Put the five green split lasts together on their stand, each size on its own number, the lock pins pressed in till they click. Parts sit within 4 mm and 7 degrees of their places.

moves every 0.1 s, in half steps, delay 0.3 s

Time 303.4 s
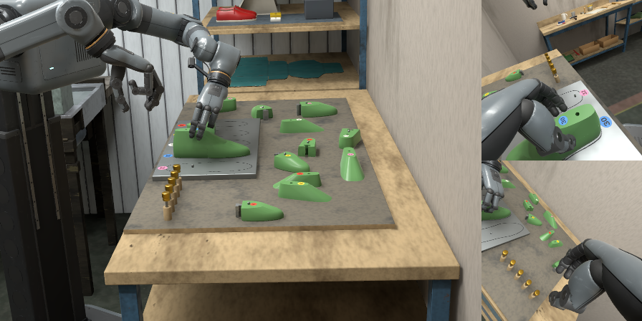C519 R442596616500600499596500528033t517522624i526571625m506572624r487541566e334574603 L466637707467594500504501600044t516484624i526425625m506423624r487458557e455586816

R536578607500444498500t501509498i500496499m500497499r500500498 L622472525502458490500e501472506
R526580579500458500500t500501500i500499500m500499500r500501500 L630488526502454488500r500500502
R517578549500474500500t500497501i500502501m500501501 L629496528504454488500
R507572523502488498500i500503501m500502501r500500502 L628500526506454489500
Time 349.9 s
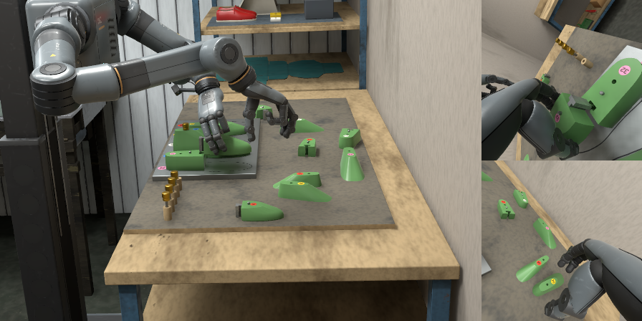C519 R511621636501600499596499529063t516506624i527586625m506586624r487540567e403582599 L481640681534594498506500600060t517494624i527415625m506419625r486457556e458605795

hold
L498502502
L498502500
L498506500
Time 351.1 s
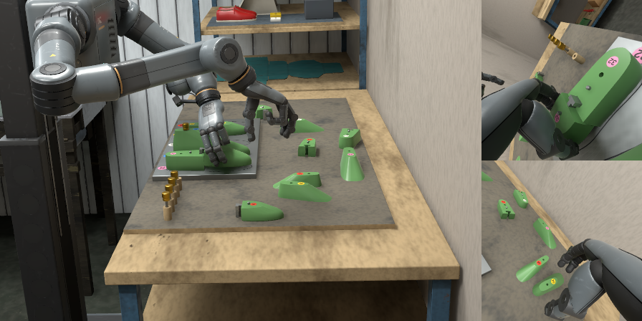C519 R511621636501600499596499529063t516506624i527586625m506586624r487540567e403582599 L481648681534594497507500600060t517494623i527415625m506419625r486457556e456608795

hold
hold
L500502500t501490500i500505500m500505499
L502500500t500499500i500500501m500501500
Lt500501500i500499500m500499500
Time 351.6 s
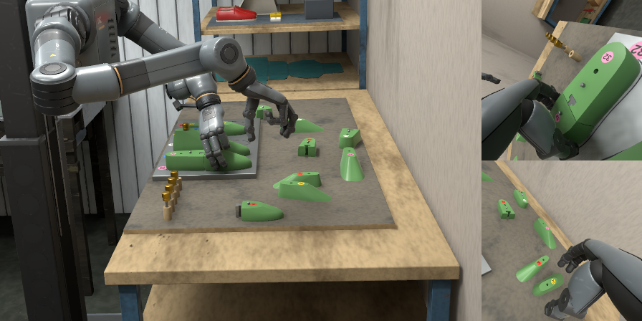C519 R511621636501600499596499529063t516506624i527586625m506586624r487540567e403582599 L481650681534594497507500600060t516494623i527416625m506419625r486457556e455609795

L500498500t500501500i500498500m500498500
L500494500t500501500i500498500m500497500
L500484500t500502500i500497500m500497500
L502458502t500505500i500495500m500490500r500502504
L503432505500498502500t500503500m500492500r500503506
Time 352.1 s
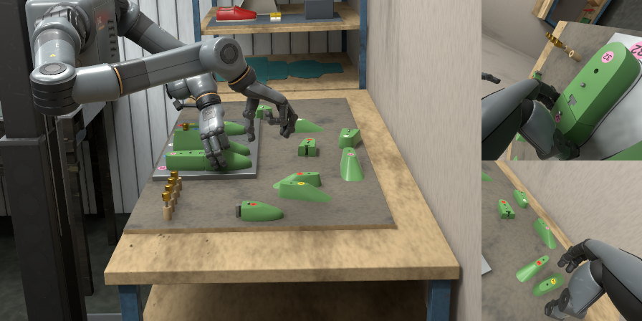C519 R511621636501600499596499529063t516506624i527586625m506586624r487540567e403582599 L481650681534594497507500600064t517496623i527414625m506418625r486457556e455609795

R501498506500502500500 L507412517499490504500t500501500r500502507
R506498515t500502500i500499500m500497500 L513406534499482506500t500499500r500501506
R515500537500506500500t500504500i500496500m500495500 L523412562499468508500r500500504
R523500560500512500500m500496500 L533424588500458512500t500499500r500500503
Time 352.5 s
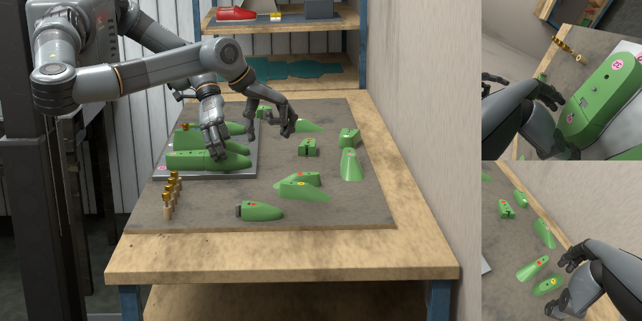C519 R511621636501600499596499528063t516506624i527586625m506586624r487540567e404582599 L482640682533594497506501600075t516500623i528409625m506409625r487459561e459604796

R533500588500516500500t501500500i500501500m500499500 L540450607498450514500
R540500605500518500500t501506500i500498500m500497500r500500499 L544474618498448514500
R543500614500520498500t500501500i500499500m500499500r500500501 L546492622496448514500
R544498618500522498500t500504500i500498500m500498500r500500499 L546498624494450513500
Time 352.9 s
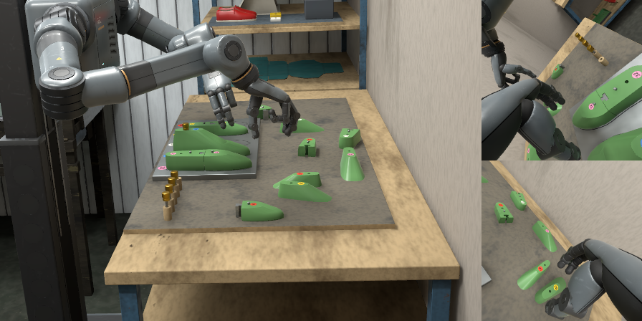C519 R514621643501600500597499524057t516509624i527583625m506582625r487540567e409585601 L486624694528596503485501599075t516499623i528408625m506408625r487460566e459601803

R544502618500522500500t500499500m500501500r500500501 L544502622494454511500
R544510618498522500500 L544502622495458509500
R544530618498522498500t500499500 L544500622495462509500
R545548616500522498500 L544500620495464507500
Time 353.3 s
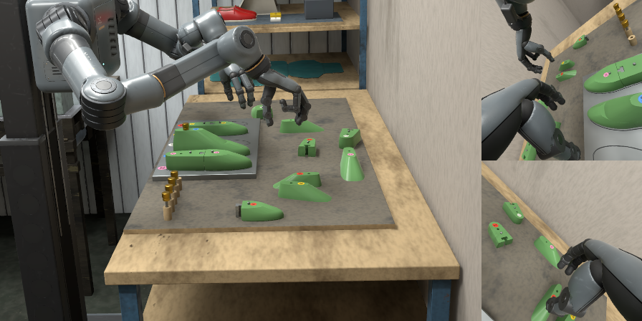C519 R525621670501600500600499507052t517513624i527582625m506581625r487540566e432596617 L497620723514599507445502584075t517499623i528408625m506408625r487460566e446599824

R543564614500522498500 L544500620495468507500e445468554
R542572608500520498500 L542500622495470505500
R535572588500516498500 L542500622495472503500
R524562566502512500500 L542500620495476503500
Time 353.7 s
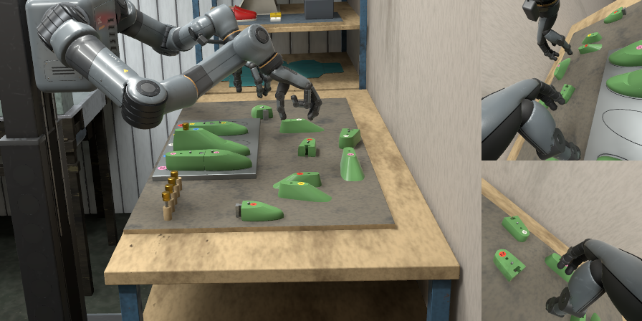C519 R533627692501600499600499492053t517512624i527582625m506582625r487540567e445600633 L505620746506600505426501567074t517499623i528408625m506408625r487460566e436596834

R514542539 L542498618495480503500
R506524513500504498500 L538498609496484501500
R502510500500502498500 L531500590498488502500
R500504500 L524500568500490502500
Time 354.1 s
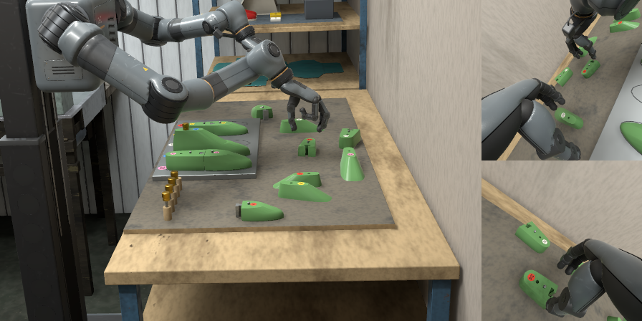C519 R542642713501600499598499479053t517512624i527582625m506582625r487540567e453603655 L516620776502600501413501549074t517499623i528408625m506408625r487460566e423588844

L516498543500494500500
L509500522
hold
L500500500
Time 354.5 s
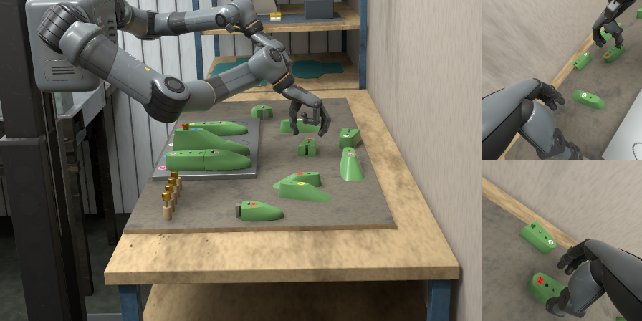C519 R542644714501600499598498478053t517512624i527582625m506582625r487540567e453603656 L522620794500600499409501541074t517499623i528408625m506408625r487460566e420585846

hold
hold
R500510500e502496498
R498522498500500502500
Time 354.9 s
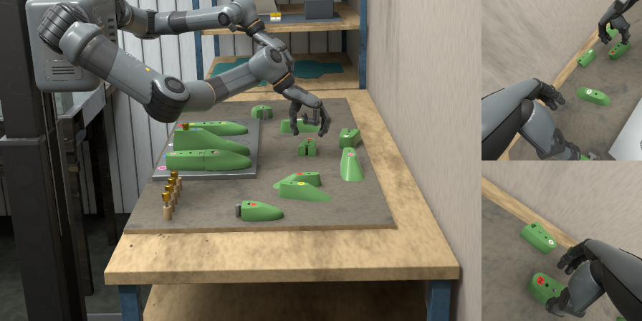C519 R542644714501600499598498478053t517512624i527582625m506582625r487540567e452603656 L523620795501600499409501541074t517499623i528408625m506408625r487460566e420585846

R498532498
R498536500
R500534500500502500500
R500530500t500503500i500498500m500497500
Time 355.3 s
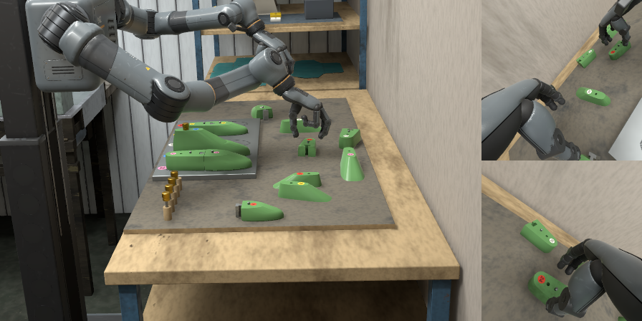C519 R542647714501600499598499478053t517512624i527582625m506582625r487540567e452604656 L523620795501600499409501541074t517499623i528408625m506408625r487460566e420585846

R500522500t500505500i500495500m500495500
R498514500m500495500
Rt500504500i500495500m500495500
R500502500t500504500i499494500m500495500
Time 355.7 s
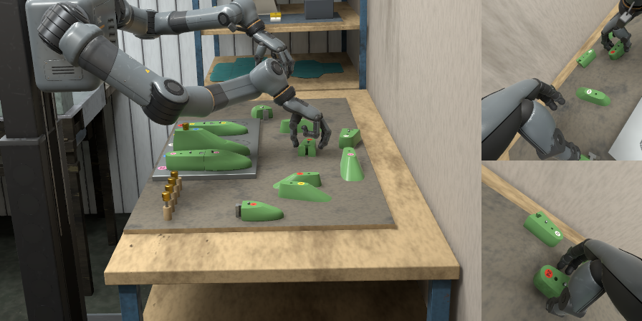C519 R542654714500600499597499477051t517513624i527581625m506580625r487540567e451606657 L523620795500600499409501541074t517499623i528408625m506408625r487460566e420585846

Rt500504500i499494500m500495500
Rt500504500i499494500m500501500
Rt500500499i500498500m500499500
Rt500507499i500496499m500496499r500500498
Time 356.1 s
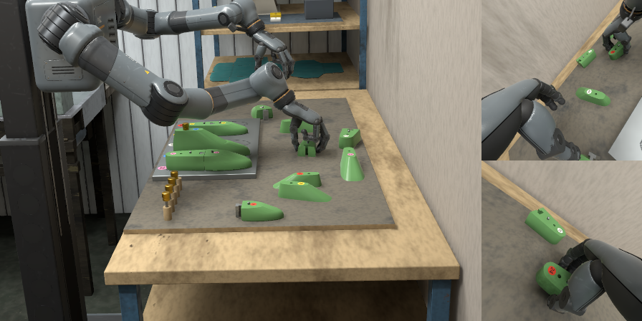C519 R542655714500600499597499477041t517517624i526575625m506575625r487540567e451606657 L523620795500600499409501541074t517499623i528408625m506408625r487460566e420585846

Rt501515497i499493498m500492498r500500497
Rt502520496i499491497m500491497r500500497
Ri499491498r500500497
Rt502519496i499490498m500491498r500500497
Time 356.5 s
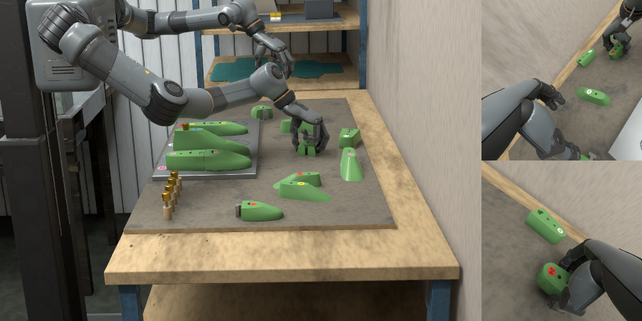C519 R542655714500600499597499477038t517518624i526571625m506573625r487540566e451606657 L523620795500600499409501541074t517499623i528408625m506408625r487460566e420585846

Rr500500497
Rr500500497
R500498498
Rr500501497
hold
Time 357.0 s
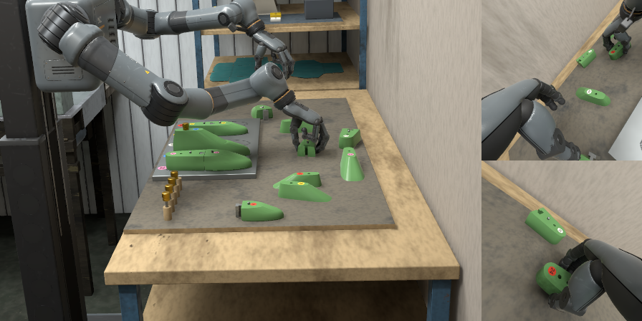C519 R542656714500600499597499477036t517519623i526571625m506573625r487540561e451606657 L523620795500600499409501541074t517499623i528408625m506408625r487460566e420585846

R498498500
Rm500491497r500501498
hold
R498496502500498500500
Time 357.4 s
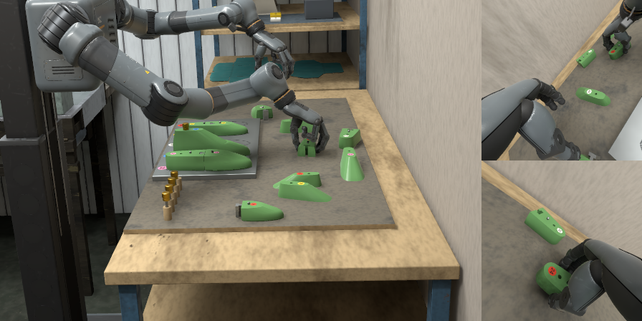C519 R542655713500600499597499477036t517519623i526571625m506572625r487541558e451606657 L523620795500600499409501541074t517499623i528408625m506408625r487460566e420585846

R493488507500494500500
R479468519500486500500
R460442536500474500500
R441428556500460500500e502488472
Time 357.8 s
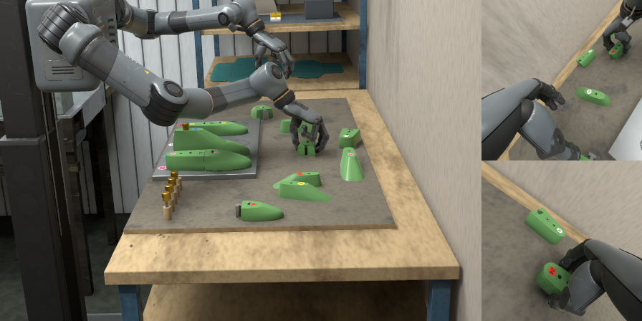C519 R542655714500600499597499478036t517519623i526571625m506572625r487542557e451606657 L523620795500600499409501541074t517499623i528408625m506408625r487460566e420585846

R422428573500446500500e502486472
R410444583500438502500e501490480
R405470589500436502500e499496492
R405488591500434502500
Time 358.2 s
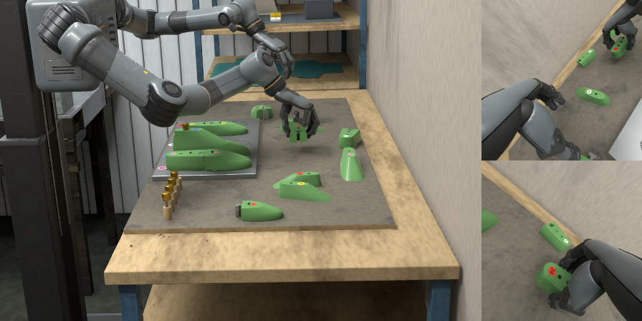C519 R532643723501600499600499501036t517519623i526571625m506572624r487542556e451604651 L523620795500600499409501541074t517499623i528408625m506408625r487460566e420585846

R405496591500434500500
R405498591500434500500
R403500592500434500500
R403500592500434500500
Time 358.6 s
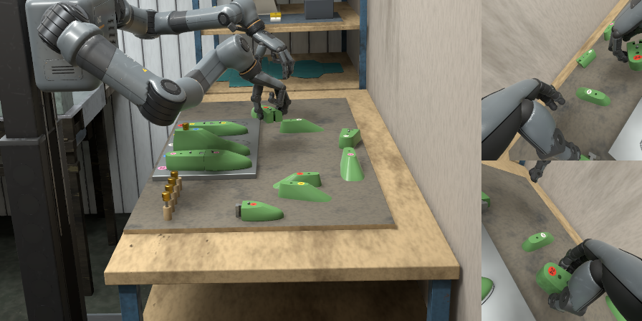C519 R515637740501600499591500542036t517519623i526571625m506572624r487542556e451604650 L523620795500600499409501541074t517499623i528408625m506408625r487460566e420585846

R403500590502434502500
R405504589502436502500
R408514587502436500500
R417528578500444500500
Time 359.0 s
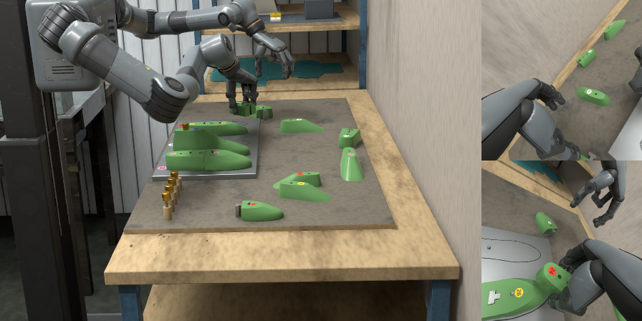C519 R494637759502600499561500579036t517519623i526571625m506572624r487542556e452603655 L523620795500600499409501541074t517499623i528408625m506408625r487460566e420585846

R436542563500456500500
R455542542502470500500e503500533
R477530521502482500500
R491516509
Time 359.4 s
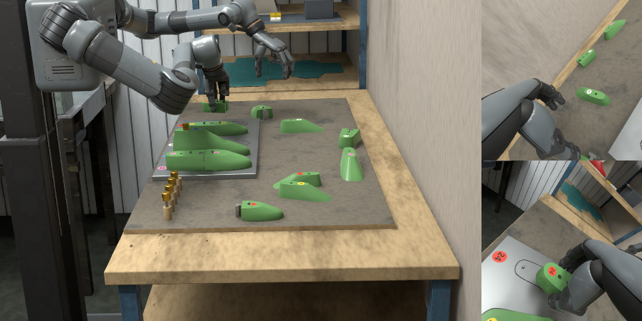C519 R473641779502600500516500599036t517519623i526571625m506572624r487542556e455601668 L523620795500600499409501541074t517499623i528408625m506408625r487460566e420585846

hold
hold
hold
R500502500
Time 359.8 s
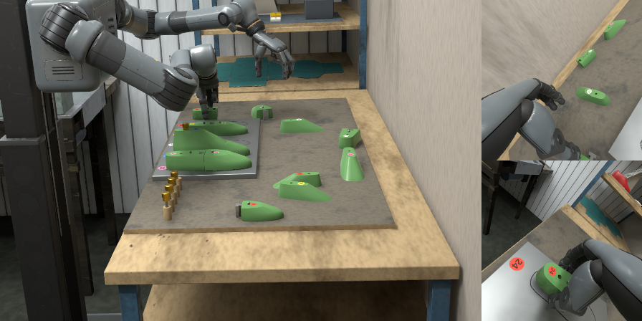C519 R469647784502600500504500600036t517519623i526571625m506572624r487542556e456601671 L523620795500600499409501541074t517499623i528408625m506408625r487460566e420585846

R502506500
R502510500500500502500
R500510500
R500508500
R500506500
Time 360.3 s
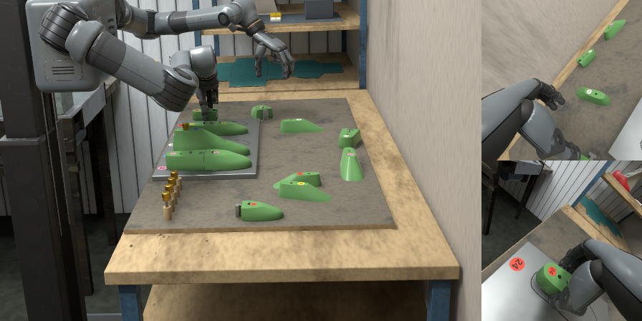C519 R469648784502600501505499600036t517519623i526571625m506572624r487542556e455602671 L523620795501600499409501541074t517499623i528408625m506408625r487460566e420585846

R500504500
R500502500
R498502500
R498504500
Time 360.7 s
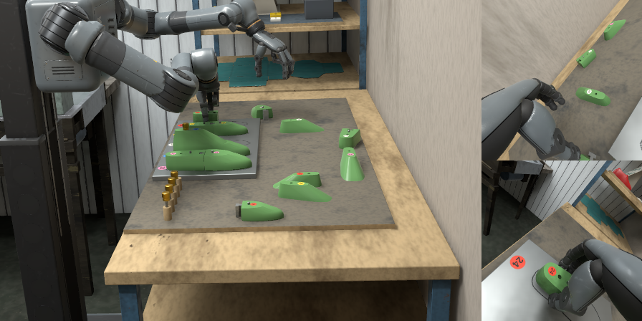C519 R469650784501600500504499600036t517519623i526571625m506572624r487542556e455602671 L523620795500600499409501541074t517499623i528408625m506408625r487460566e420585846

R500506500
R500506500
R500506500
R500506500
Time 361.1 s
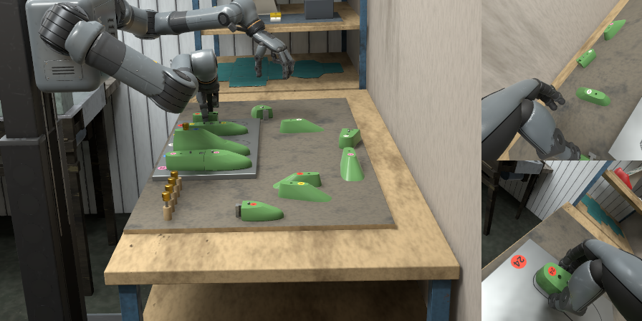C519 R469651784501600500505500600036t517519623i526571625m506572624r487542556e455602671 L523620795500600499409501541074t517499623i528408625m506408625r487460566e420585846

hold
hold
Rt501514497i500493498m500494498r500501500
Rt500505500i500498500m500498500r500501500
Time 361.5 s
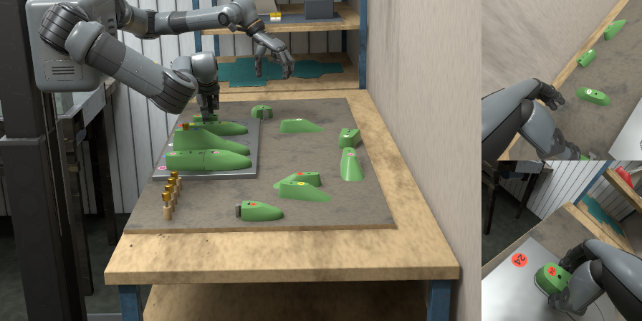C519 R469652784501600500504499600036t517519623i526571625m506572624r487542556e454603671 L523620795501600499409501541074t517499623i528408625m506408625r487460566e420585846

R500498498t500499500i500501500m500501500r500499500
R500496498t500499500i500501500m500501500r500499500
R500492500t500499500i500502500m500502500
R500482498t500501500i500499500m500500499
R504458488t500497500i500503500m500503500
R510440473500502500500t500494500i501509500m500507500r500499504
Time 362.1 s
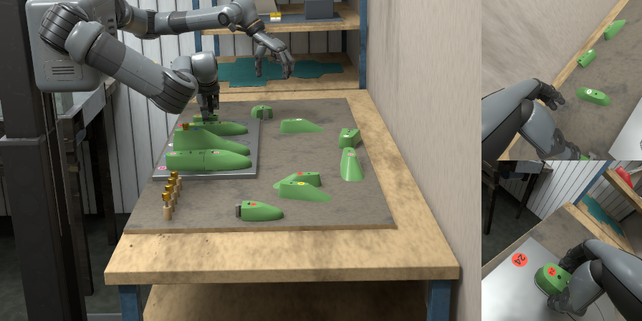C519 R469651784501600500505500600040t517517624i526573625m506574625r487542556e455603671 L523620795500600499409501541074t517499623i528408625m506408625r487460566e420585846

R523442445t500495500i501510500r500499505
R533458418500504500500i501506500r500499505
R543478395500506500500m500502500r500499506
R548492384500506502500
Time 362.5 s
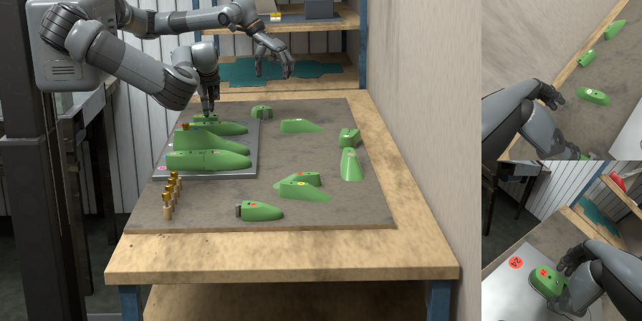C519 R471642780501600501505499600049t517513624i526578625m506579624r487541559e456600668 L523620795501600499409501541074t517499623i528408625m506408625r487460566e420585846

R549500378498506502500r500500504
R549502378498506502500
R551502378498506500500
R551500378500506500500
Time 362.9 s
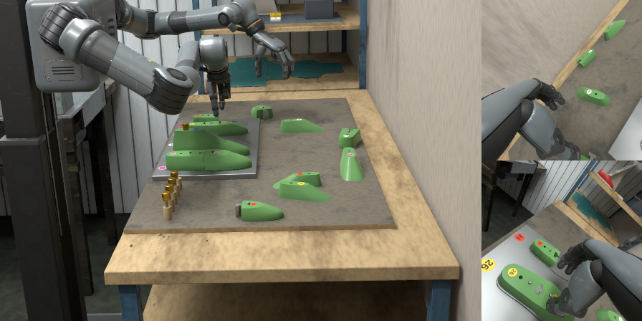C519 R480638757501600501509499600053t517512624i527582625m506582624r487540565e455597650 L523620795501600499409501541074t517499623i528408625m506408625r487460566e420585846

R551500378500506502500
R549500380498508502500
R549502378498508500500
R551500378500506500500
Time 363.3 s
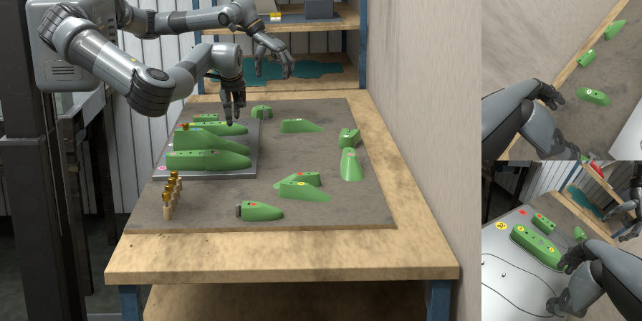C519 R490638731501600501514499599054t517512624i527582625m506582624r487540567e447593630 L523620795501600499409501541074t517499623i528408625m506408625r487460566e420585846

R551500378500506502500e466466456
R551500380498506502500
R549502380498506500500
R549502380500506500500
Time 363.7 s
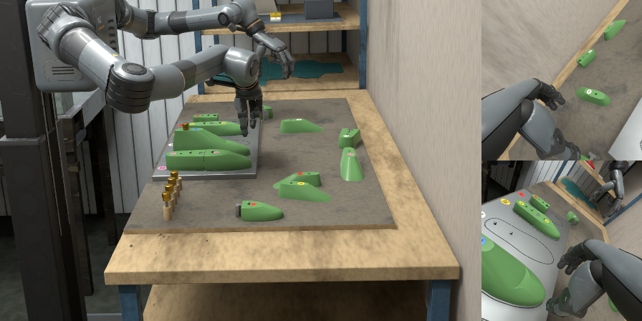C519 R502638701501600501519499598054t517512624i527582625m506582624r487540567e437585615 L523620795501600499409501541074t517499623i528408625m506408625r487460566e420585846

R551500380500508500500
R551500380500508502500
R549500378498506502500
R549500380498506500500
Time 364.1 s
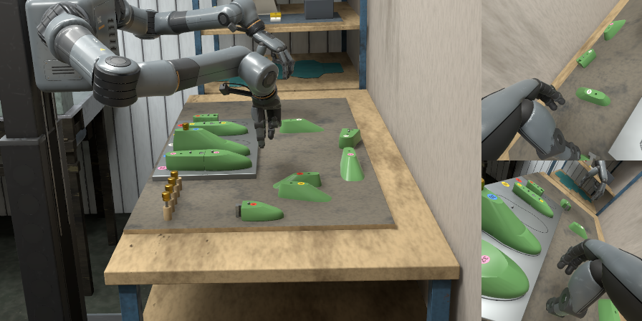C519 R512638679501600501523499597054t517512624i527582625m506582624r487540567e432582611 L523620795501600499409501541074t517499623i528408625m506408625r487460566e420585846

R549502382498506500500e517488507
R548508388500506500500
R539518407500506500500
R529530430
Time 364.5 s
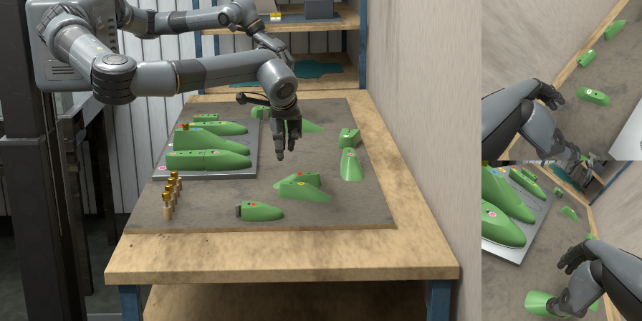C519 R522638652501600501528499596054t517512624i527582625m506582624r487540567e432581610 L523620795501600499409501541074t517499623i528408625m506408625r487460566e420585846

R519528458498502500500
R507518481
R501506494 L498500502
hold
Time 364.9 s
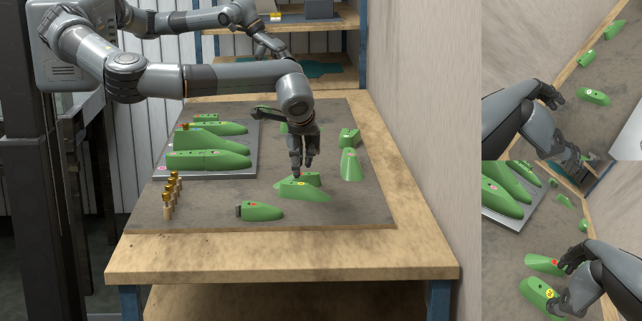C519 R530643634500600501531499595054t517512624i527582625m506582624r487540567e439582615 L523620795501600499409501541074t517499623i528408625m506408625r487460566e420585846

R500500500
hold
R500502500
R500510502
